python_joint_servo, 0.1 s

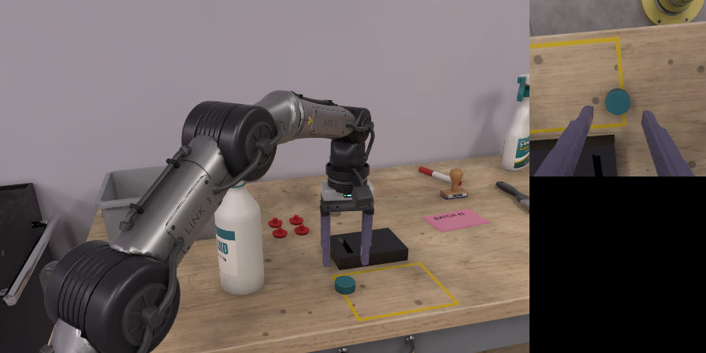R joints 45 38 14 54 0 74 -35, 398 -400 63, -1 0 -100, 17 98 0, 55. Camera -249 -156 487, 92 -15 -36, -18 -98 -5
arm.servo_j([0.788, 0.667, 0.249, 0.934, -0.002, 1.297, -0.612])
arm.gripper.move(0.055)

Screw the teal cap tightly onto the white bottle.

arm.servo_j([0.787, 0.666, 0.277, 0.961, -0.002, 1.241, -0.611])
